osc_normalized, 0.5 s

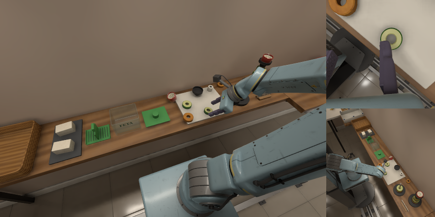R 334 -190 97, 37 43 -82, 77 -64 0, 60. Base. Camera 12 160 573, 60 -20 -78, -32 -95 0

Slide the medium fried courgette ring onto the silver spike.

[0.184, 0.514, -0.109, 0.002, -0.006, 0.373, -0.67, 0.000, 0.000, 0.000]
